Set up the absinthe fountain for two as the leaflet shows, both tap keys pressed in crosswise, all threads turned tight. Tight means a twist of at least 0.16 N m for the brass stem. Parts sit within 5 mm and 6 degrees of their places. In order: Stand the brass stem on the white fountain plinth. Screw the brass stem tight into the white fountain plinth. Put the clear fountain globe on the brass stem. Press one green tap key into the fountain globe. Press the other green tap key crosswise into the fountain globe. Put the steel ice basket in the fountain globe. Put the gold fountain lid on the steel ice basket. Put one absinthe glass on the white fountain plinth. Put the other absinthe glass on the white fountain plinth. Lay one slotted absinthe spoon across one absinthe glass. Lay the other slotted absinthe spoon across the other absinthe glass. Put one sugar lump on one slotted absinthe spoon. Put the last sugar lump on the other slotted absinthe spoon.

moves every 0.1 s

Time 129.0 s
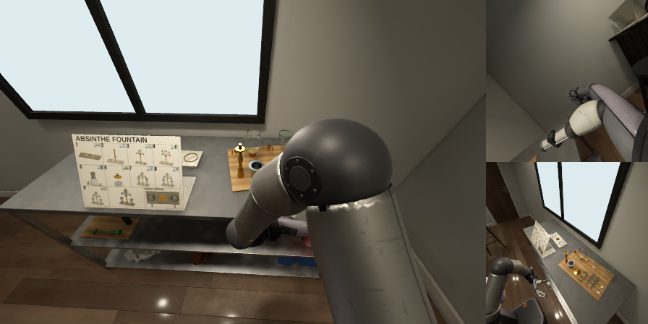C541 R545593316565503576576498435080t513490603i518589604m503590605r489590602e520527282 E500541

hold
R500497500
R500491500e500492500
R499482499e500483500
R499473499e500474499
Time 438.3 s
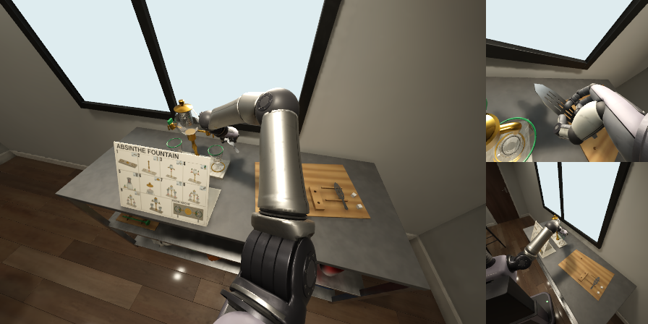C546 R481620400483596524589504546007t514524591i515551592m505537552r491536547e517544331 E439546

R463524487502488502500
R466526487502489502500
R472524489502490502500
R478520491501492502500
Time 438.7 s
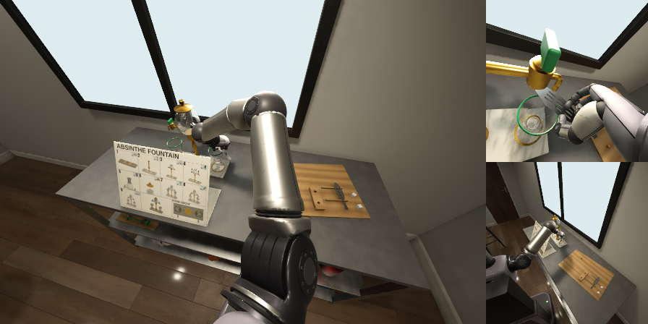C546 R472628397479595524583504556007t514524591i515551592m505537552r491536547e511546332 E439546

R486513493501495502500
hold
hold
hold
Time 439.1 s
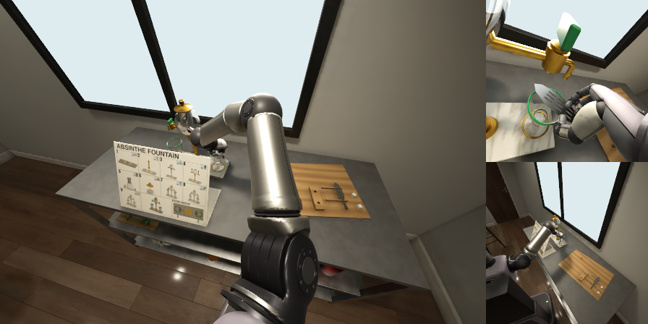C546 R468631395476594524580505559007t514524591i515551592m505537552r491536547e509547333 E439546

hold
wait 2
R497502502500502500500
R495504505500503500500
R494507505500503500500
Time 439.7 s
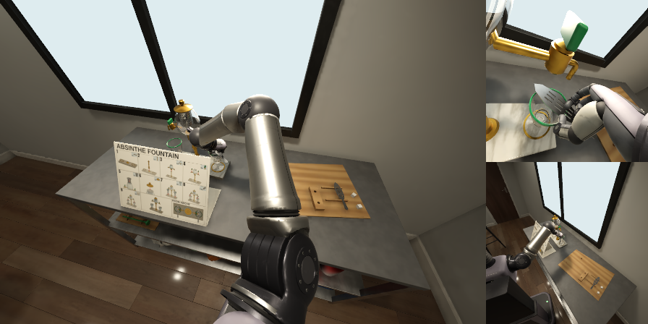C546 R467632397477594524581505558007t514524591i515551592m505537552r491536547e508548333 E439546

R496508504
R498506501
hold
hold
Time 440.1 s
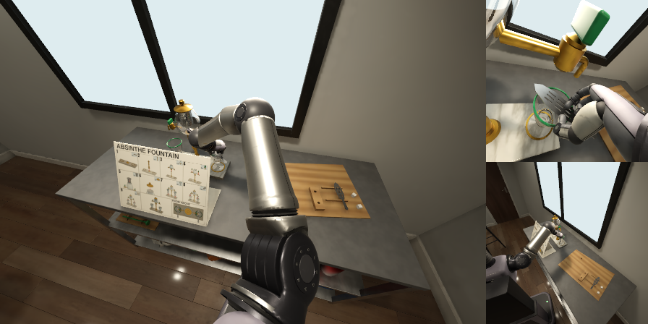C546 R466634397477594524582505557007t514524591i515551592m505537552r491536547e506550333 E439546

hold
R501500499t501506497
R502500500t500502499i500498498m500500502r500499502
Rt499495500i499507500m500499506r500499504
R502499500t499491500i498513500m500498507r500498508
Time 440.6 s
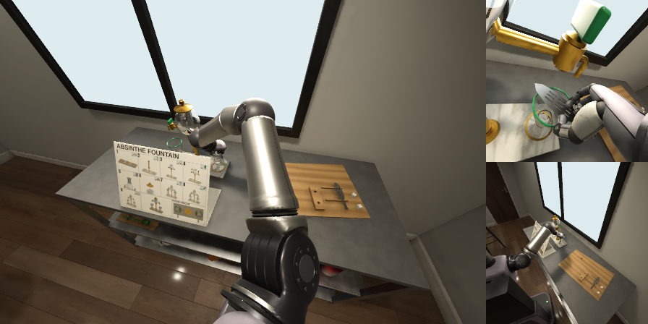C546 R467634398477594524582505557007t514524590i515552591m505537554r491535549e506550333 E439546

R502499500t499489500i498514500m500499507
R502499501t500493500i499511500m500500505
R503499501i499508500m500501503
hold
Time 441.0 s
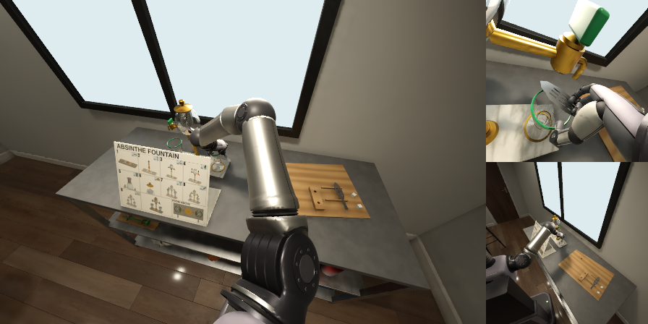C546 R468634398477594524582505557024t513514591i513566591m505536562r491534555e506550334 E439546

R502500500
hold
hold
hold
Ri500501502
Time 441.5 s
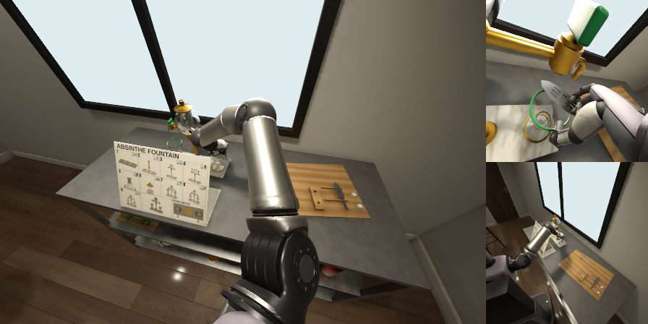C546 R468634398477594524582505557025t514514591i513567590m505536562r491534555e507550334 E439546

hold
Ri500500502
R500499499
R502494496
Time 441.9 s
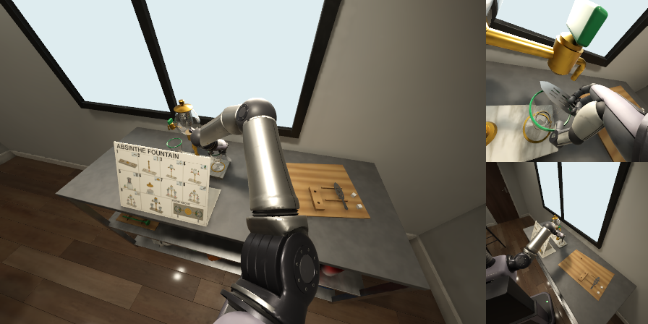C546 R468634398477594524582505557025t514514591i513566591m505536562r491534555e507550334 E439546

R505488491
R510485486i500500501
R513485482
R510489485i500499500
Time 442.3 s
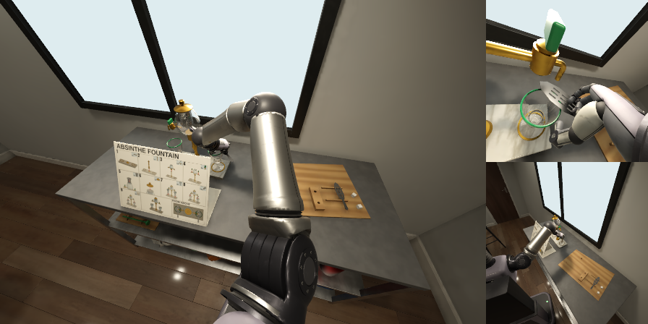C546 R471630394477594524582505557025t514514591i513566592m505536562r491534555e511546332 E439546

R506494490i500499500
hold
Ri500499499
Ri500499499
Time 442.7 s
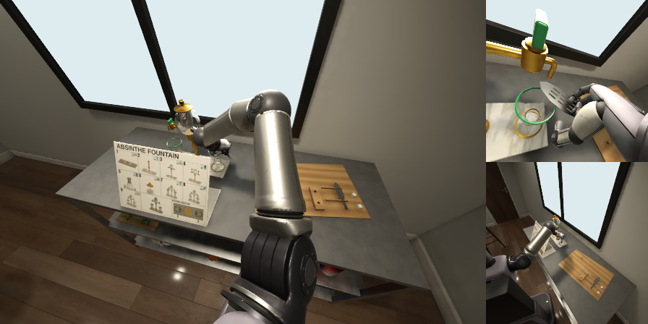C546 R472629393477594524582505557024t514514591i513565592m505536562r491534555e513545332 E439546

hold
hold
Ri500499500
Re504505503
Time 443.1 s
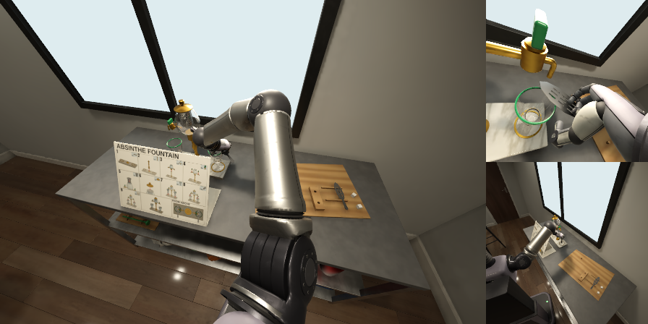C546 R472629393477594524582505557024t514514591i513564592m505536562r491534555e513545332 E439546

Re514514506
Re523524510
Ri500500499e527531511
Re526533510
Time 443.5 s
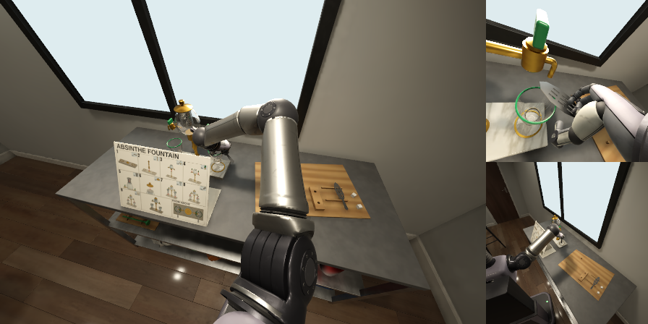C546 R472629393477594524582505557024t514514591i513564591m505536562r491534555e519551334 E439546

Re524534508
Re520534507
Re515529505
Ri500501500
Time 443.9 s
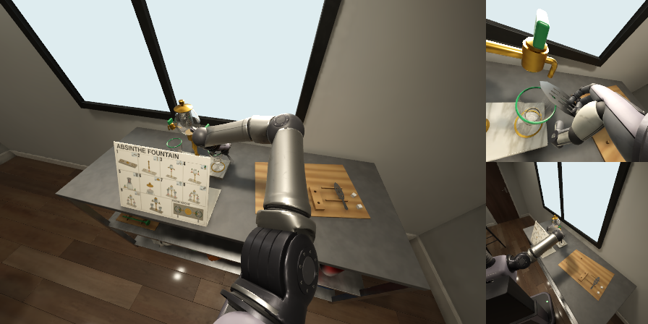C546 R472629393477594524582505557024t514514591i513564591m505536562r491534555e526561336 E439546

hold
hold
R499498499
hold
Ri500500501
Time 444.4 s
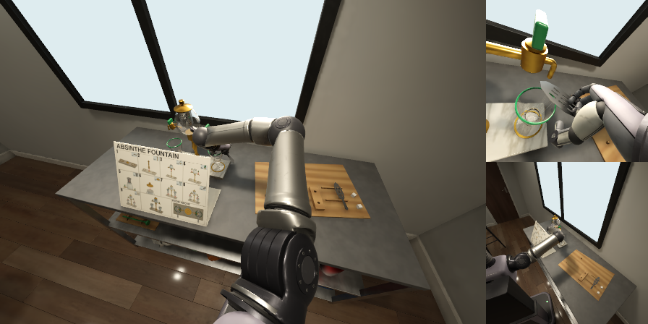C546 R472629393477594524582505557024t514514591i513565591m505536562r491534555e527563337 E439546

hold
R506497499500503500500
R515494498499507502500
R530494497497514504500i500499500
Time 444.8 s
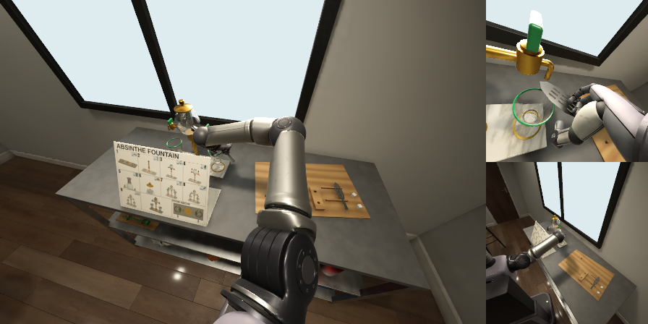C546 R474628393477594525584506555024t514514591i513565592m505536562r491534555e528563337 E439546

R544499495496520507500
R550511490494522508500
R548527484493520509500e543562485
R541539479492515508500i500499499e537563480
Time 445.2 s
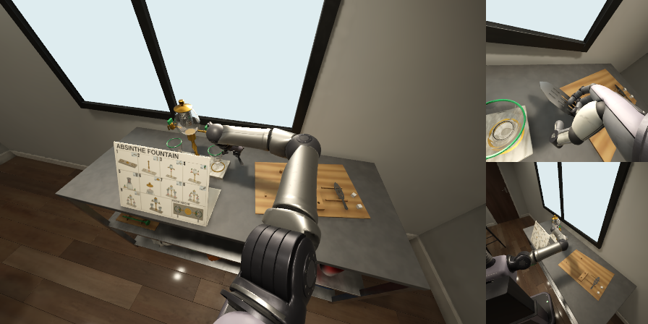C546 R487631391474594524592516535024t514514591i513565592m505536562r491534555e541577334 E439546

R537545476493509507500e534558475
R534546473494502506500
R532548469494497506500
R531546467494493505500
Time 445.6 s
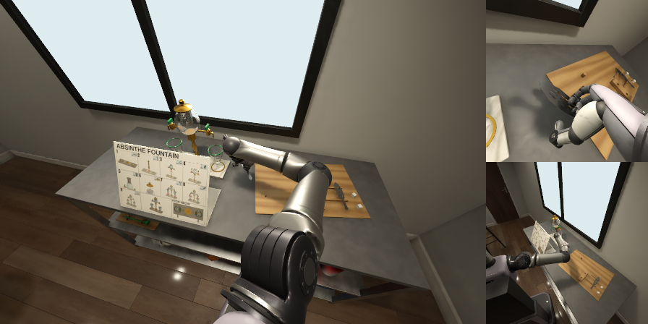C546 R499646383469593518592526528024t514514591i513564591m505536562r491534555e552595325 E439546

R529543467494490505500i500501500
R525536469495488504500
R521529473496489503500i499501500
R517523477496490502500
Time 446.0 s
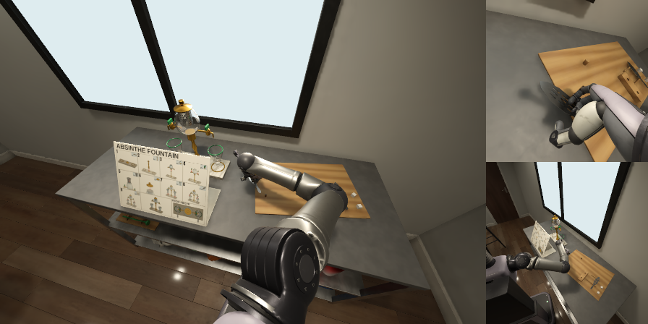C546 R507658373462592509587532537024t514514591i513565591m505536562r491534555e561603313 E439546

R514518481497491501500
R510513486498493501500
hold
hold
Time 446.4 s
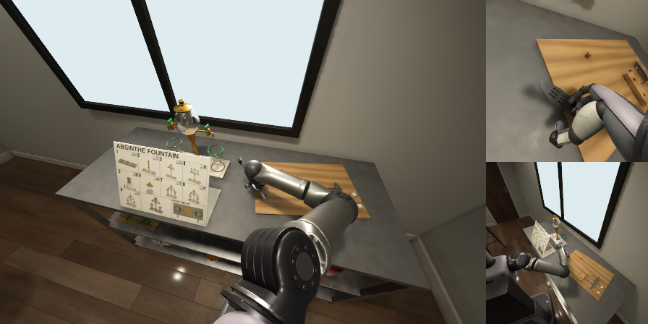C546 R511663368460592503583534543024t514514591i513565591m505536562r491534555e565604308 E439546

hold
hold
R499499499i500499500
hold
hold
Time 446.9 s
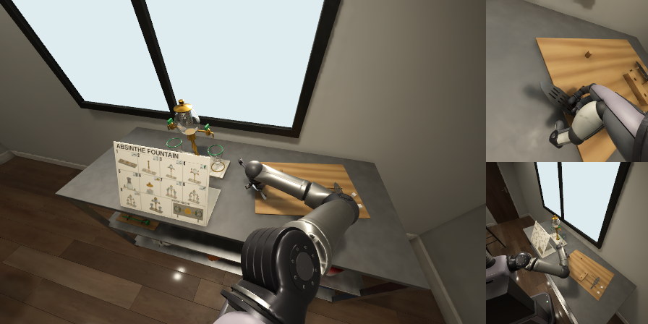C546 R511663368460592503583535543024t514514591i513565591m505536562r491534555e566604307 E439546

hold
hold
hold
R499500500
hold
hold
R499499500
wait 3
R499502499499500499500
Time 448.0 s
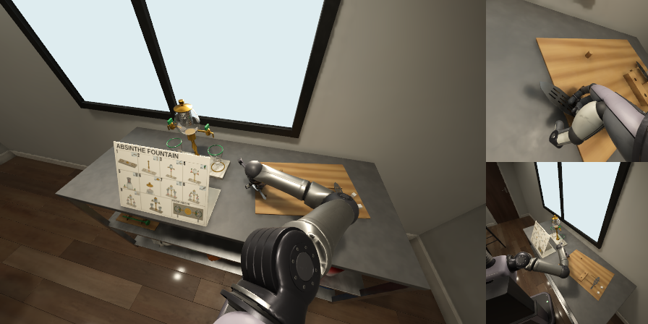C546 R511664368460592503583535543024t514514591i513564591m505536562r491534555e566604307 E439546

R499504500499500498500
R499506500
R500507500499499498500
R502506500499496498500
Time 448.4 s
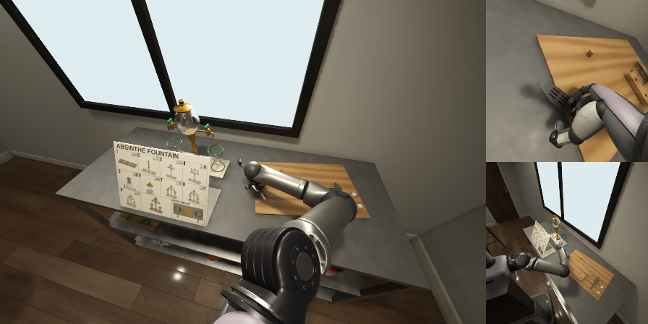C546 R511665368462592502584534543024t514514591i513564592m505536562r491534555e565604309 E439546

R503504501499492499500e501500498
R505503501499489499500e503500495
R506501501499488500500
R507500501500487500500
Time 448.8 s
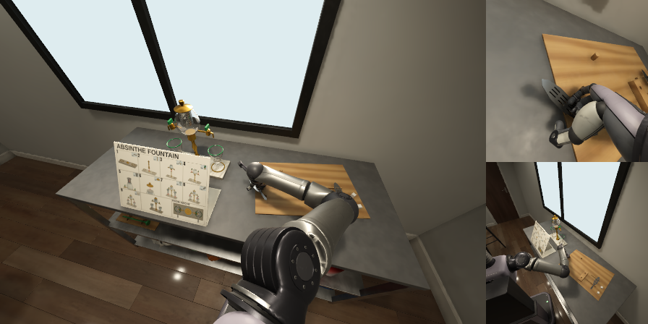C546 R513667368463593496578533552024t514514591i513564591m505536562r491534555e566604308 E439546

R508499501500487500500
R507499501500487500500i500501500
R507499501500488499500
R507499500500488500500
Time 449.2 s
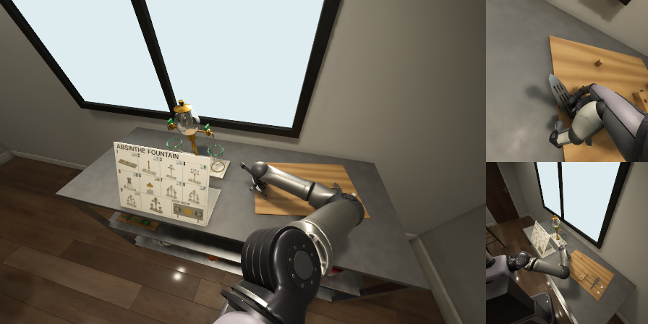C546 R515667368464593491571533562024t514514591i513565592m505536562r491534555e568603306 E439546

R507499500500488500500
R507499500500488500500
R507499500501489500500
R507499500501489500500
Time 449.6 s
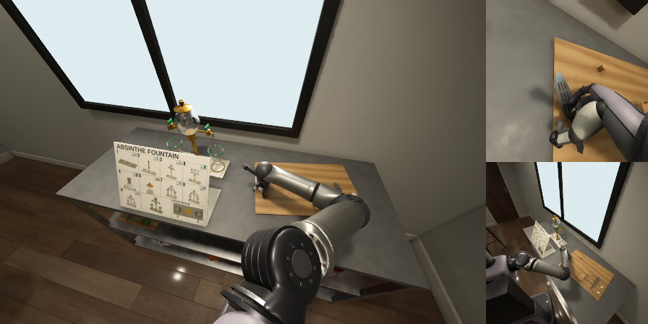C546 R518667369465593487562533571024t514514591i513565592m505536562r491534555e569601304 E439546

R507500500500489500500
R507500500500489500500
R507499500500489500500
R507499500500489500500
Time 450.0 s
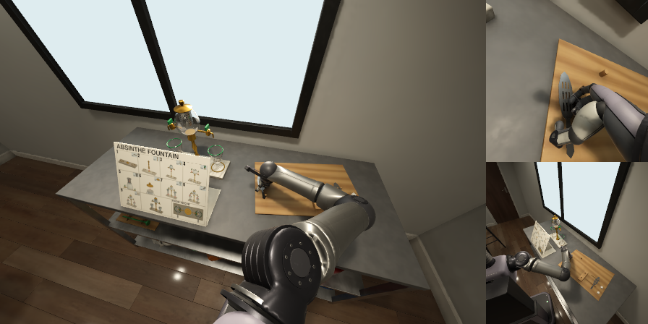C546 R520667369467593482552533578024t514514591i513565592m505536562r491534555e571600302 E439546

R507499499500490500500
R507499500500490499500i500500499e503500495
R506499499500490499500e503500495
R506500499500489500500
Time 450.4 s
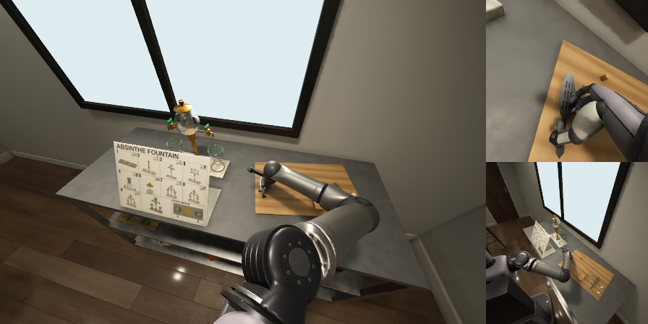C546 R522667368470593479543533584024t514514591i513565591m505536562r491534555e572599301 E439546

R506500499500489500500
R506500499500491500500i499499500
R504499500500494500500
hold
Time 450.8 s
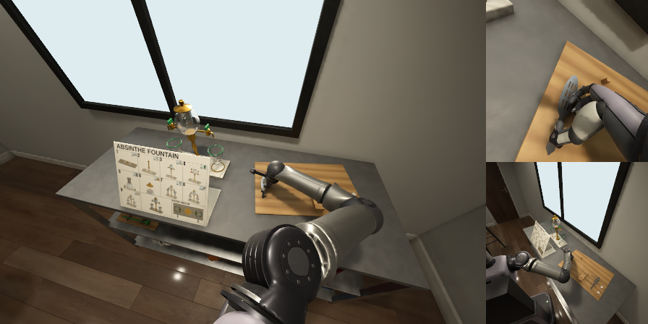C546 R524667368472593476535533588024t514514591i513565591m505536562r491534555e573598300 E439546

hold
hold
hold
R499495499502500499500
R500491498503501498500
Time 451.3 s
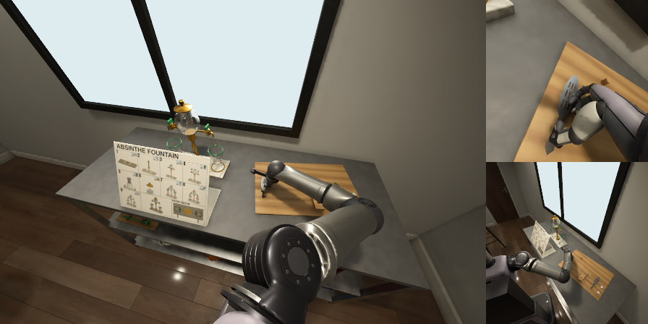C546 R525667368472593476535533588024t514514591i513565591m505536562r491534555e573598299 E439546

R502490498504501498500
R505491497
R508494497502500499500
R510497497
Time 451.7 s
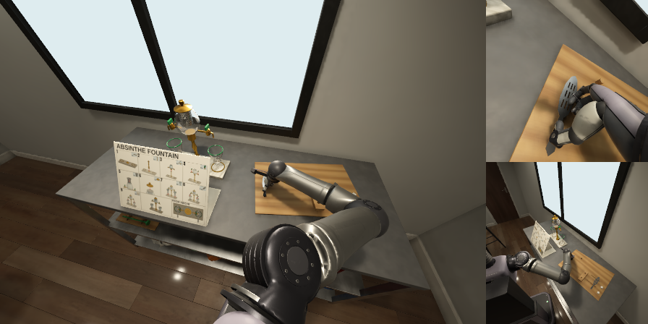C546 R526664368473594480536529589024t514514591i513565591m505536562r491534555e575597297 E439546

R511498497
R512499496e505493494
R512499496e505489496
R512500496e505487497
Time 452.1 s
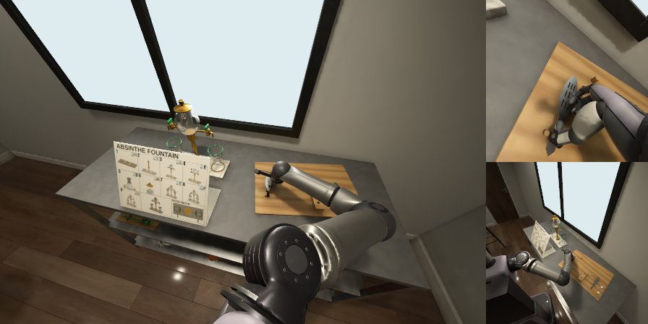C546 R530664367474594480536529589024t514514591i513565591m505536562r491534555e576596295 E439546

R511502497e504488498
R509504498i500499501e503490499
R505508499500501500500e501491503
R501510499500502500500e499494506
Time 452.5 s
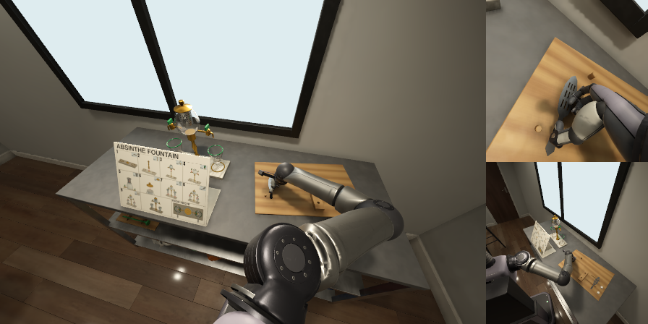C546 R533665366474594480536529589024t514514591i513564592m505536562r491534555e577592295 E439546

R496508501500507500500e497499508
R493505502499513500500e495503510
R490501504499518501500i500500499
R489499505499522501500
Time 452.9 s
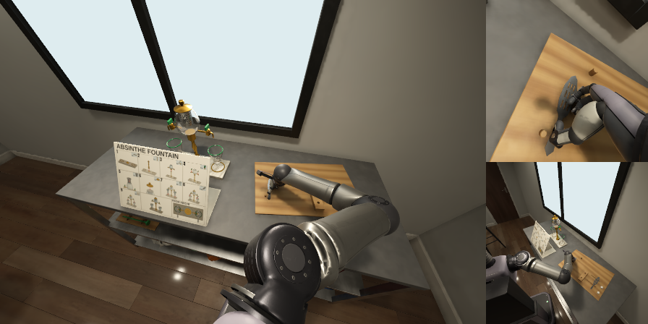C546 R532667367472594482543529585024t514514591i513564592m505536562r491534555e576592297 E439546

R489499505498523501500i500501499
R488499505498524501500
R488499505498524501500
R488499505499524501500
